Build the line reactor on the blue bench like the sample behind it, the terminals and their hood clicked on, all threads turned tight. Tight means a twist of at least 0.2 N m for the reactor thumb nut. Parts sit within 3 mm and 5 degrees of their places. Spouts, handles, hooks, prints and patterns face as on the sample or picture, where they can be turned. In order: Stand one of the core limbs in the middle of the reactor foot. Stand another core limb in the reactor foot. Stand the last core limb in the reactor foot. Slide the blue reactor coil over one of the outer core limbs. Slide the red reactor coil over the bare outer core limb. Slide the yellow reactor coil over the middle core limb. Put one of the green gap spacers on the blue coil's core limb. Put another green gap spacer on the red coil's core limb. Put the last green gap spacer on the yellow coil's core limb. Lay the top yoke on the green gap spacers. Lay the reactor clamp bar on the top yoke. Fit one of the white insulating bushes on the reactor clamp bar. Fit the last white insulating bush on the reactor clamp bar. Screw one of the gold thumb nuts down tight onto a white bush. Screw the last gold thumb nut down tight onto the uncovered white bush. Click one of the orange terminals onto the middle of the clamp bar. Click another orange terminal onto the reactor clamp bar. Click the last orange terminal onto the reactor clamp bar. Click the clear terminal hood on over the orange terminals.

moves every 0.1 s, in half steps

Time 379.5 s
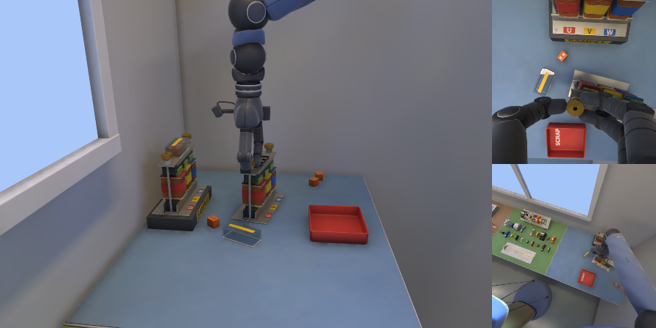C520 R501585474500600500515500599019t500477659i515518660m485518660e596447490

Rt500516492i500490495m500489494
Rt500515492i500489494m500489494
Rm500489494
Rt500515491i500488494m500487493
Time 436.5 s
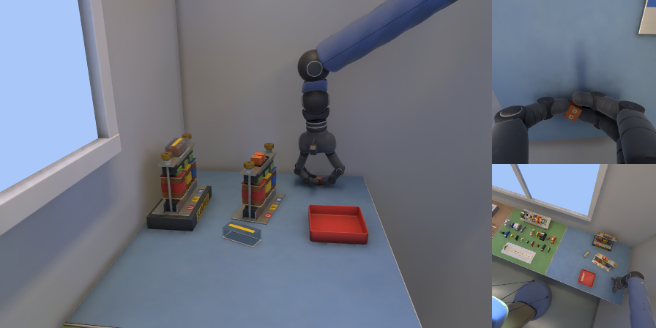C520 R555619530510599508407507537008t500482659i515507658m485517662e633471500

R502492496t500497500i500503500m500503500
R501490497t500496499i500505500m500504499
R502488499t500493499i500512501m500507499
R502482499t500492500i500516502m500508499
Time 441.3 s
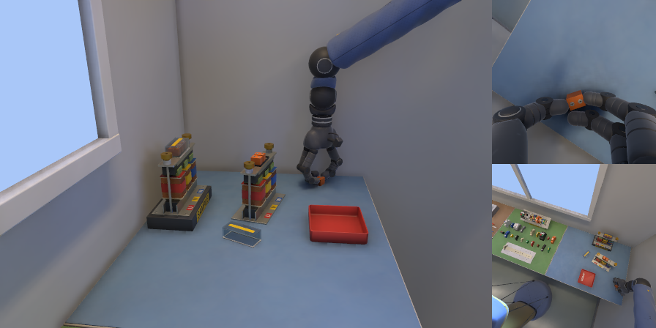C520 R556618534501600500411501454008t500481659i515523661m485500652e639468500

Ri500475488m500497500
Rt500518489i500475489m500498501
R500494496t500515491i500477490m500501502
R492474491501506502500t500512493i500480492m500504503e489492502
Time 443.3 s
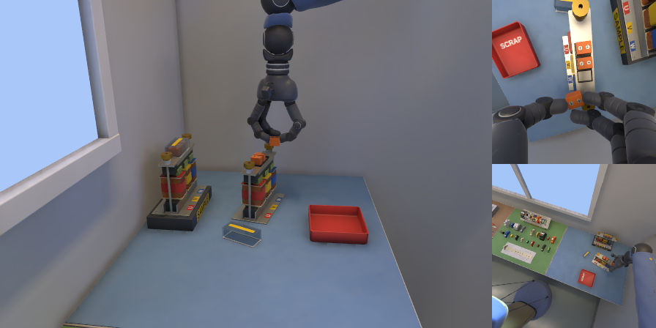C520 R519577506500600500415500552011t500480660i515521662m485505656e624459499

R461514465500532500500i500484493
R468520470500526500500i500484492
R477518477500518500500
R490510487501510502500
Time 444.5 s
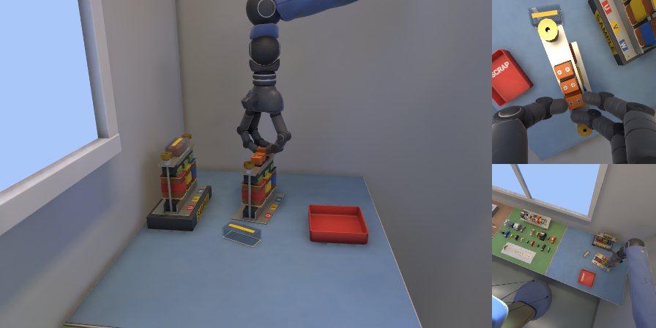C520 R511583501501600499426501567011t500480660i515521662m485505657e614462497

R502506496
R502502496
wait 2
R501496497t500507497i500488495
R501494497t500502499i500496498
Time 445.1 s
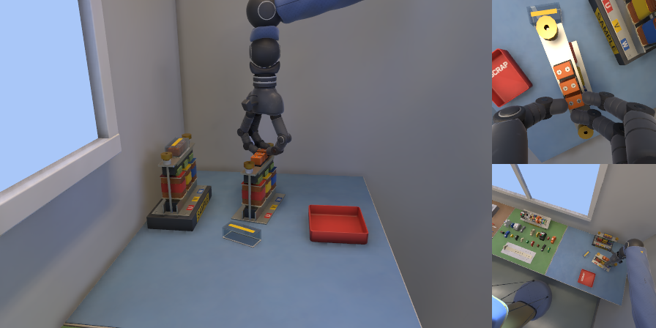C520 R512584501501600499426501567011t500480660i515521662m485505657e614463497

R501492497t500499500i500501500m500501500
R501488497t500498500i500502500m500502500
R502484499t500496500i500503500m500504500
R500480500499500498500t500496499i500504499m500505500
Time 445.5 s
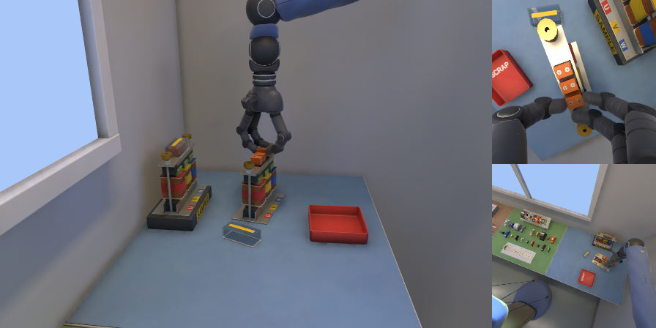C520 R511583501500600499426501567015t500477660i515523663m485507657e614462497

R502484499t500496499m500513502
Rt500500499i500500498m500512502
Ri500497498m500510502
hold
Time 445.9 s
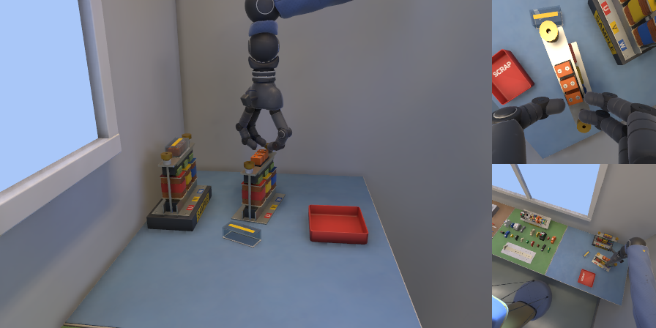C520 R511581502501600499426502567025t500475659i515524661m485520659e614462497

Rt500507500i500495499m500496501
R501494497i500495500m500496501
R501492497i500495500m500496501
R501494497t500504500i500495500m500495500
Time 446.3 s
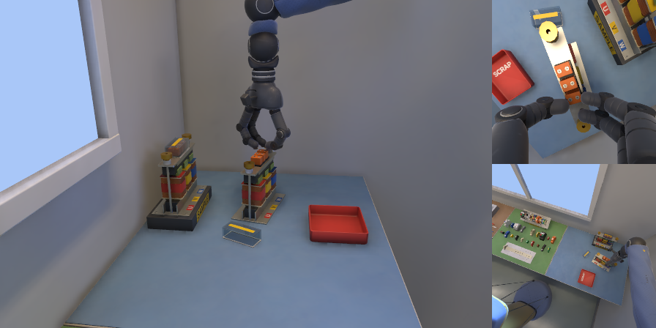C520 R511581502501600499426502567014t500482659i515519660m485517660e614462496

R501500497i500495500m500495500
R501504497t500503500i500495500m500494500
R503506498t500504500i500495500m500495500
R503508498t500504500i500495500m500495500e487500498
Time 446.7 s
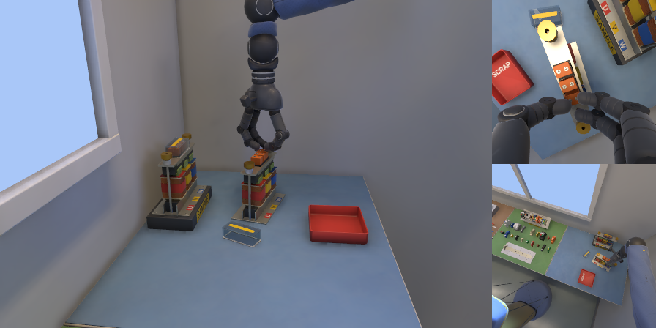C520 R511582502501600499426502567006t500485659i515514660m485512660e614462496

R502514496t500504500i500495500m500495500
R501520497502500499500i500496501
R503524498502500499500t500502501i500496501
R506524499t500501502
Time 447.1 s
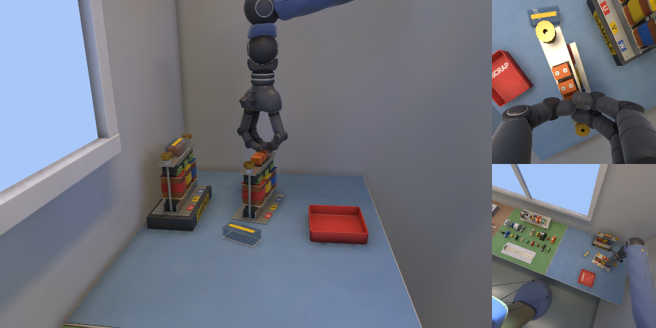C520 R510583502501600499426501567000t500491656i515507657m485507660e612462496

Rt500496503i500503503
Rt500502500i500498500m500494496
Rt500509495i500493497m500488492
Rt500514493i500488495m500485490
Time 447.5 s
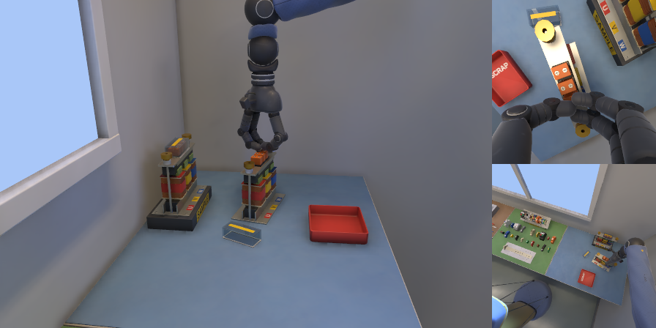C520 R511583502501600499426501567000t500493653i515504655m485504658e612462496

R505522497
R507526496i500492498
Rm500489494
R505524497i500492498
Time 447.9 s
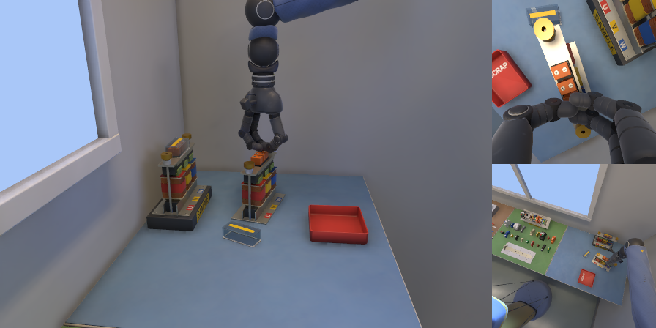C520 R511584502500600499426501567000t500494652i515502654m485502656e612462496

hold
hold
R505510497t500508497i500496500m500493496
R505496497t500494503i500510504m500508501
R505488497t500477506i500520505m500523503
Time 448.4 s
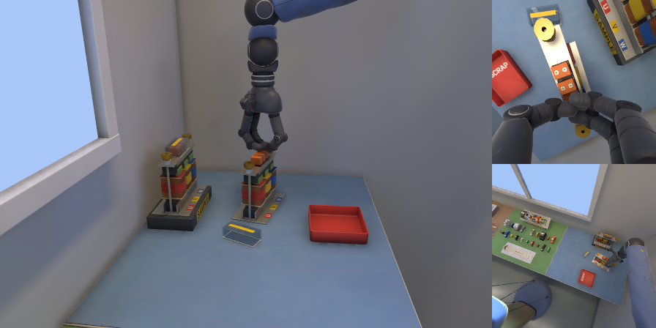C520 R511583502501600499426502567000t500494653i515504655m485503657e612462496

R506482494502498499500t500473504i500525505m500529503
R504472484502490499500t500475503i500525504m500525503
R499466475503480501500t500486502i500517502m500514501
R494474466503472501500t500494501i500509500
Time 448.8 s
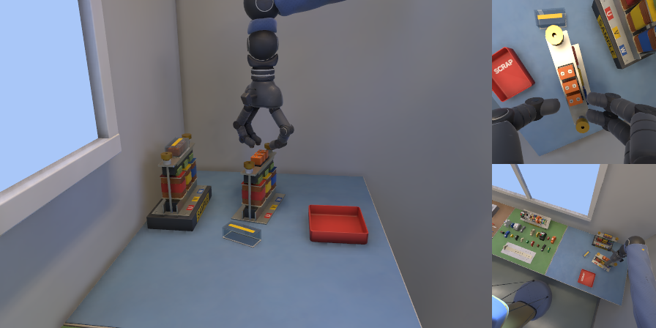C520 R511580500501600500422501563041t500467658i515529660m485531660e614461497

R492486463503466501500i500503500
R490494459502464499500t500501500
R490496459500464500500t500501500e483494494
R492494458500464500500
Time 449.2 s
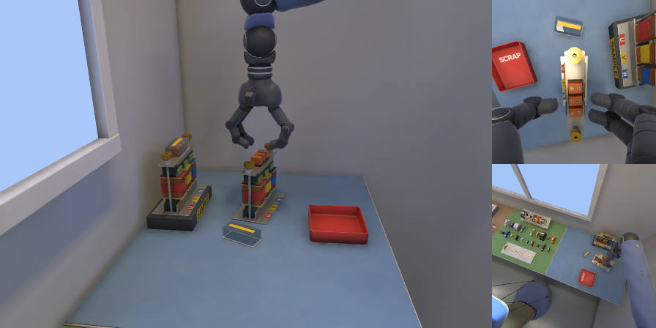C520 R508577491501600502407500538048t500464658i515534660m485534660e611459496

R493494460503462501500
R493494460503462501500
R493496460502464499500
R491496461502464499500
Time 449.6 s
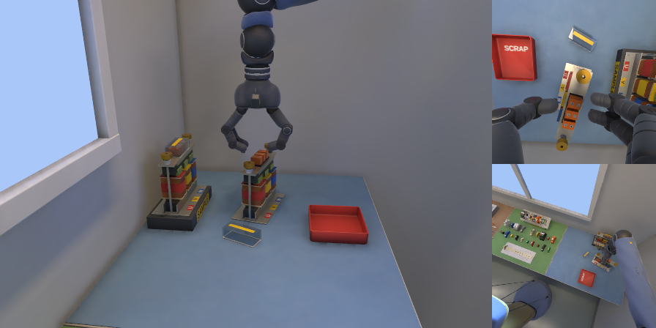C520 R506577484500600503401499513048t500464658i515534660m485534660e608458495

R490496459502464499500
R492496458502464499500e477492493
R493498460502464499500
R491498461504464500500
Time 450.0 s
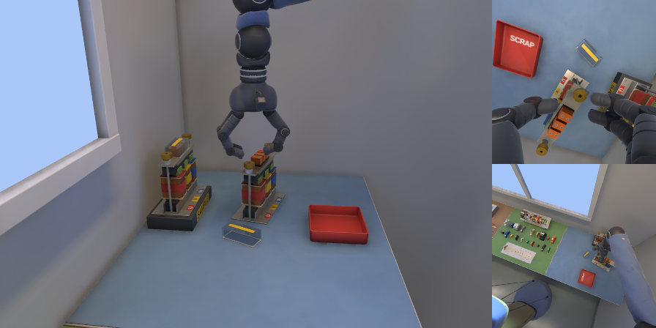C520 R503577475500600505402500482048t500464658i515534660m485534660e604457494

R493500460504464500500
R493502460502464499500
R491508461501464497500
R491514461503464498500
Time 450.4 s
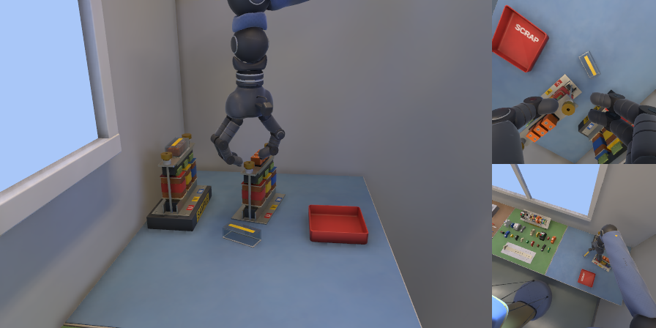C520 R501578467499600506411502455048t500464658i515534660m485534660e599457492

R492520458503464498500
R493526460502464499500
R491534461502464499500e471508487
R491548461503464498500
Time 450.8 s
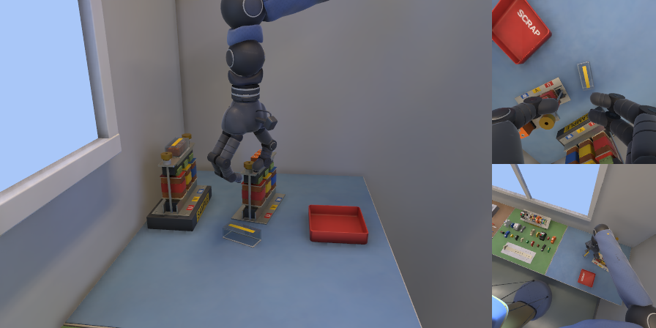C520 R499585459499600508427504432048t500464658i515534660m485534660e593459489

R491560461503466498500
R494580466502470499500
R496592474502478499500e464544479
R498580485502486499500e474538483
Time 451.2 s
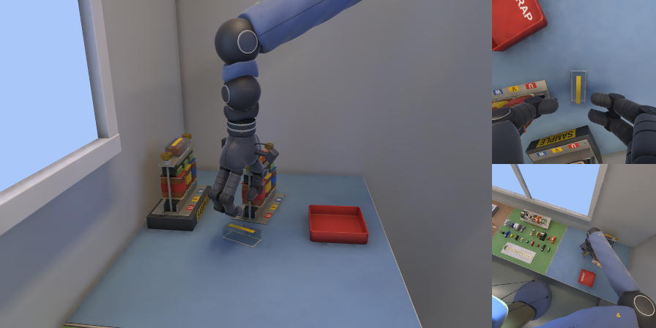C520 R497600452499600509443507418048t500464658i515534660m485534660e584466485

R498558489501492502500e484532489
R503530493
hold
hold
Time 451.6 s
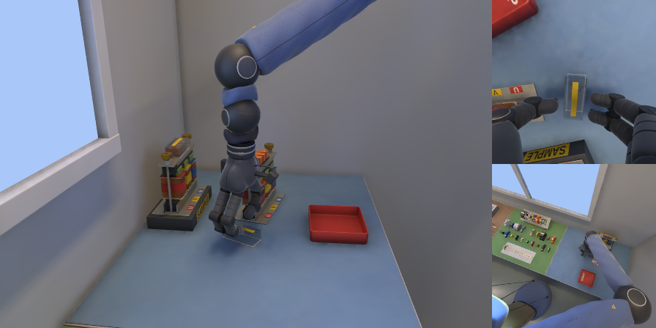C520 R496611451498599510447507415048t500464658i515534660m485534660e582469483

hold
R502508499
R502518499
R502520499
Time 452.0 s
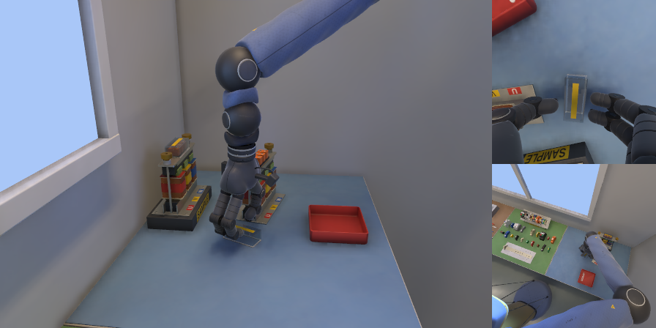C520 R496613451498599510447507415048t500464658i515534660m485534660e582471483

R501516497
R502510496
R502504496
R502500496
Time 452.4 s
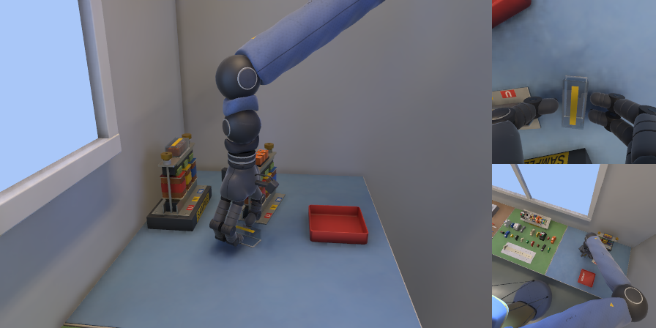C520 R496616451498599510447507415048t500464658i515534660m485534660e581473482

hold
hold
Rt500504500i500496500m500496500
Rt500511500i500489500m500489500
Rt500502499i500498499m500497499
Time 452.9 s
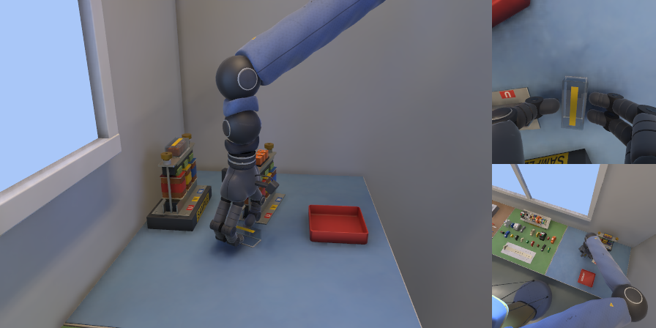C520 R496617451498599510447507415044t500466658i515532660m485532660e581473482

Rt500503500i500498500m500498500
Rt500502499i500498499m500497499
Rt500508498i500493498m500492498
Rt500512495i500489496m500489496
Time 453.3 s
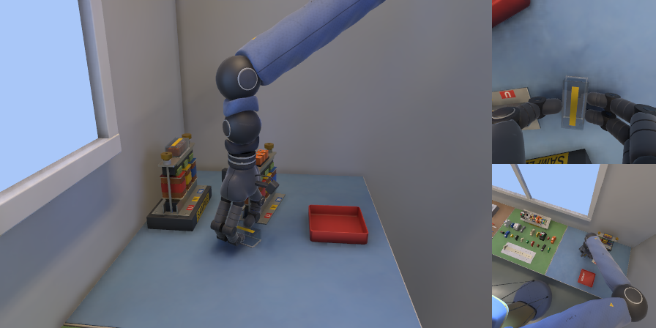C520 R496617451498599510447507415034t500471658i515528660m485527660e581473482

Rt500512495i500489496m500489496
Rt500512495
Ri500489496
Rm500489496
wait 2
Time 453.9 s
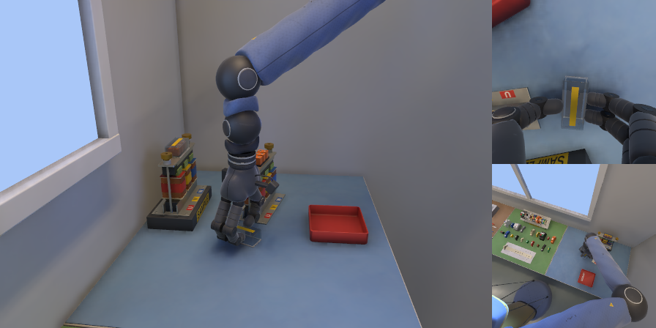C520 R496617451498599510447507415032t500472658i515527659m485526660e581473482

R502472499
R503442501500502500500
R503416505500506500500e517460513
R505402509500510500500e520454514
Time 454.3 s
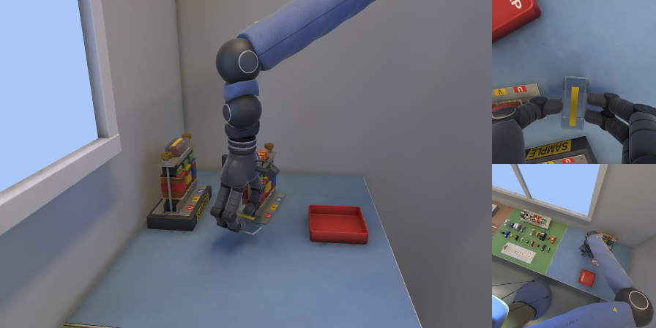C520 R497606452498599510446507416032t500472658i515527659m485526660e584467485

R504396511499514498500e525456515
R506398518499518498500e522460513
R508402525499522498500e525462515
R508406530499528498500
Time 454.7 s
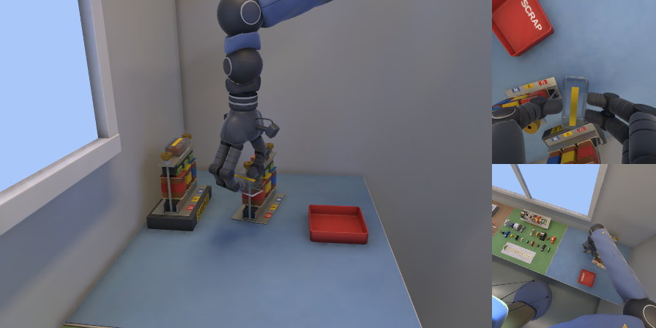C520 R498584456499600509435506424032t500472658i515527659m485526660e591457488

R510424533499532498500e518458508
R509446534499534498500e512460505
R510468536499534498500e512480505
R513484537499534498500
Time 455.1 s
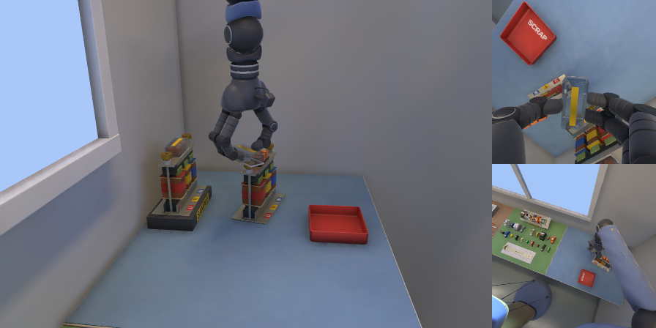C520 R500572464501600508418505443032t500472658i515527659m485526660e595450490

R513492537500536500500
R510494536500536500500e507496503
R511498535502534499500e503484501
R511496535502534499500e503490501
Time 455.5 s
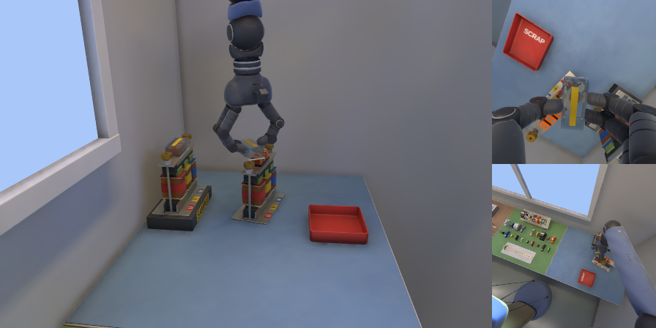C520 R502572472503600507407506464032t500472658i515527659m485526660e598448491

R511496535502534499500e507506503
R510494536500534500500e507508503
R513496537500534500500e507508503
R513496537502534499500e500504500
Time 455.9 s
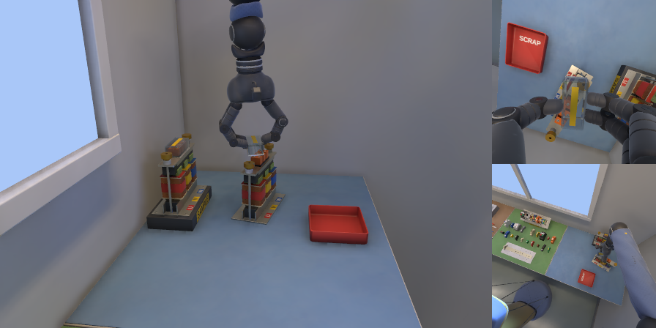C520 R504572480506600506401506490032t500472658i515527659m485526660e601449492

R511496535502534499500e496492498
R511496535502532499500e496490498
R511498535502532499500e497498499
R510506533503532498500e495508499
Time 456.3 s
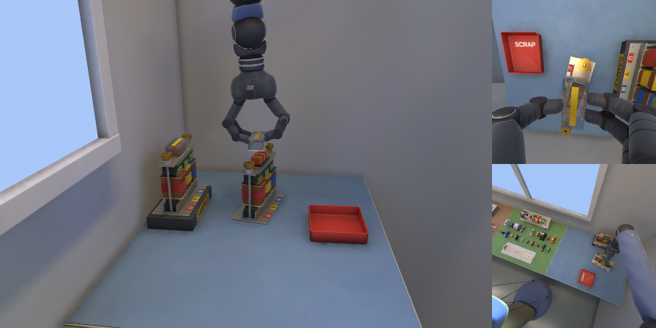C520 R507572490508600505402507519032t500472658i515527659m485526660e601447492

R508518525502524499500e492516498
R506528515502516499500e489522497
R503518505503508501500e492516498
R502504499e495508499
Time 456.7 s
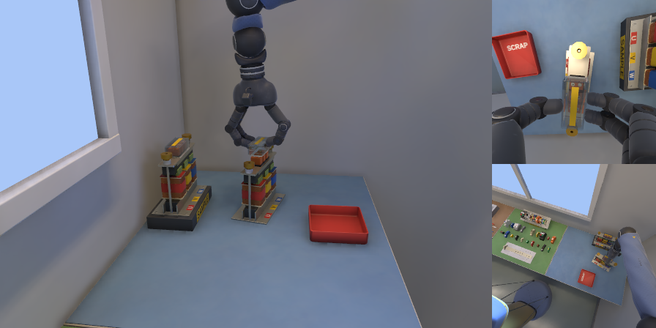C520 R508577494510599505406508532032t500472658i515527659m485526660e601450492

Re497502499
hold
R502496496500500500500
R501500497
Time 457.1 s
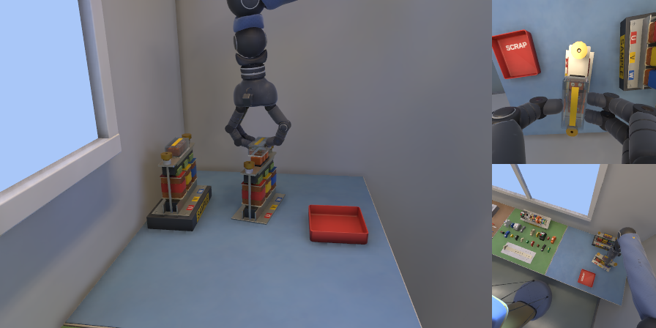C520 R508577494509599505406507532032t500472658i515527659m485526660e601449492

R501506497
R502516496
R502526496
R502522496
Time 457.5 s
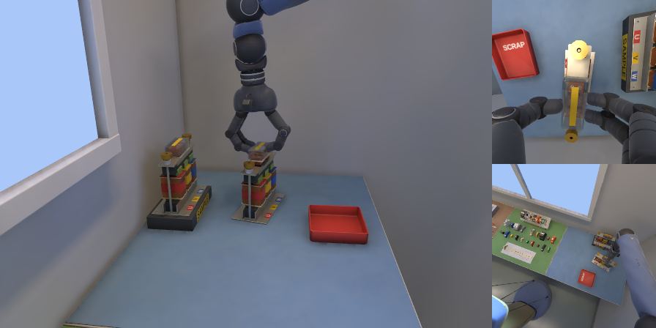C520 R508581494510599505406508532032t500472658i515527659m485526660e600451492

R501512497
R503504498
R503502498
hold
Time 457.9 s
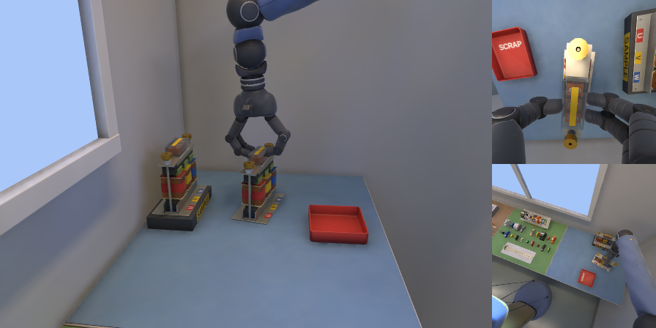C520 R508583494510599505406507532032t500472658i515527659m485526660e599452492

hold
R502498496t500509496i500492498m500492497
R502496496t500503499i500497499m500497499
R503494498t500499500i500501500m500501500
R503492498t500498500i500502500m500502500
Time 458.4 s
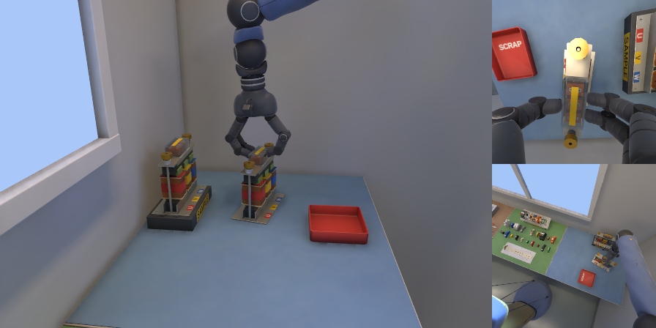C520 R508583494509599505406507532034t500471658i515527660m485527660e600452492

R501486497t500497500i500503500m500503500
R500480496499500498500
R500478496
R500480496m500501500
